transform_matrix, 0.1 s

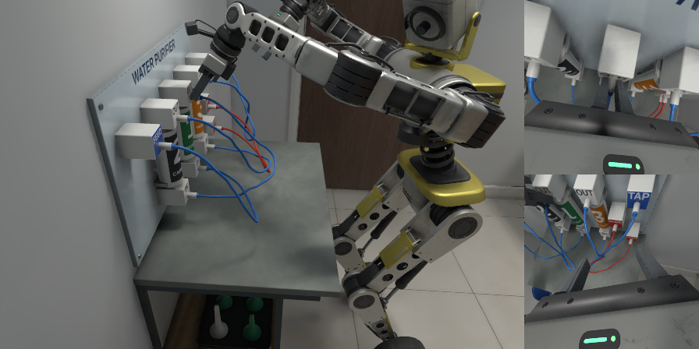R 455 -203 346, 65 16 -74, 24 -97 0, 82. L 634 6 300, 56 -9 -82, -16 -99 0, 13. Base. Camera 555 849 616, -9 -83 -55, -100 10 1
right matrix: 0.723 0.236 0.649 0.455 0.176 -0.972 0.157 -0.203 0.668 0.001 -0.744 0.346; gripper: 0.082
left matrix: 0.812 -0.163 0.560 0.634 -0.133 -0.987 -0.094 0.006 0.568 0.002 -0.823 0.300; gripper: 0.013
base: 0.000 0.000 0.000

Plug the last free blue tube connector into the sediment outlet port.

right matrix: 0.723 0.236 0.650 0.454 0.177 -0.972 0.157 -0.203 0.668 0.001 -0.744 0.346
left matrix: 0.817 -0.163 0.553 0.630 -0.135 -0.987 -0.092 0.006 0.560 0.001 -0.828 0.300; gripper: 0.028
